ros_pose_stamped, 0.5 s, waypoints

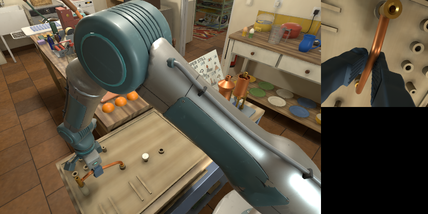R 596 141 97, 3 -1 -100, 99 -12 3, 12. Base. Camera 148 234 738, 52 -55 -66, -74 -67 -3
pose: {position: {x: 0.5957, y: 0.1406, z: 0.0966}, orientation: {x: 0.749, y: 0.662, z: 0.009, w: 0.013}}
gripper: {position: 0.0117}
base: {forward: 0.0000, left: 0.0000, turn_left: 0.000}

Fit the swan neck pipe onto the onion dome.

pose: {position: {x: 0.5952, y: 0.1404, z: 0.1062}, orientation: {x: 0.749, y: 0.662, z: 0.010, w: 0.012}}
gripper: {position: 0.0001}
base: {forward: 0.0000, left: -0.0002, turn_left: 0.000}
